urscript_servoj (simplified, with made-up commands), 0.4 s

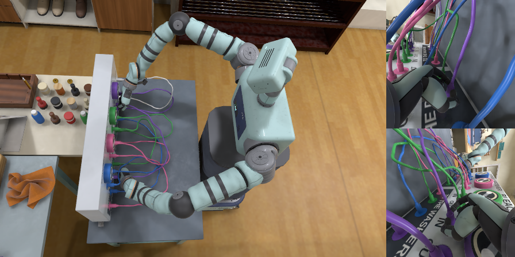R joints 99 47 -132 83 51 17 -1, 589 -163 162, 58 0 -82, 0 100 0, 4, tips 16 27 89, 17 50 91, 6 38 53. L joints 76 41 -115 67 36 14 0, 586 158 45, 59 1 -81, -1 100 0, 4, tips 15 -27 90, 15 -49 92, 6 -38 52. Torso joints 328. Base. Camera 412 526 1382, -13 -42 -90, -99 4 12
right: servoj([1.7325, 0.8246, -2.3061, 1.4411, 0.8934, 0.3003, -0.0195])
right: rq_move(243)
right: set_thumb([0.016, 0.027, 0.089])
right: set_index([0.017, 0.050, 0.091])
right: set_middle([0.006, 0.038, 0.053])
left: servoj([1.3286, 0.7180, -2.0113, 1.1706, 0.6314, 0.2468, 0.0053])
left: rq_move(243)
left: set_thumb([0.015, -0.027, 0.090])
left: set_index([0.015, -0.049, 0.092])
left: set_middle([0.006, -0.038, 0.052])
set_torso([0.328])
set_base([0.000, 0.000, 0.0000])

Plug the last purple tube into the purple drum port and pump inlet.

right: servoj([1.7343, 0.8044, -2.3244, 1.4109, 0.8800, 0.3254, -0.0007])
right: rq_move(255)
right: set_thumb([0.015, 0.037, 0.086])
right: set_index([0.017, 0.040, 0.086])
right: set_middle([0.006, 0.037, 0.053])
left: servoj([1.3575, 0.6881, -2.0731, 1.1270, 0.6232, 0.3032, 0.0469])
left: rq_move(255)
left: set_thumb([0.015, -0.039, 0.085])
left: set_index([0.017, -0.038, 0.086])
set_base([0.000, 0.000, -0.0001])
